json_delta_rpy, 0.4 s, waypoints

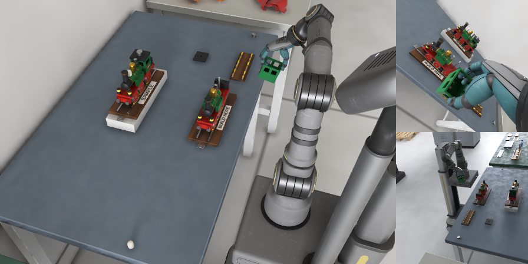R 201 -366 241, 0 0 -100, 100 -1 0, 43, tips 13 10 104, 20 69 105, 5 64 105. Base. Camera 92 698 1061, 22 -64 -74, -95 -32 -1

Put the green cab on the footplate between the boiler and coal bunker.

{"arm": {"position": {"x": 47.6, "y": 0.3, "z": -4.6}, "rotation": {"roll": 0.6, "pitch": 3.7, "yaw": -0.4}, "grip": 0.35, "thumb": {"thumb_x": 1.0, "thumb_y": 12.5, "thumb_z": -1.5}, "index": {"index_x": -0.3, "index_y": -6.5, "index_z": -0.4}, "middle": {"middle_x": 0.4, "middle_y": -2.3, "middle_z": -0.6}}}
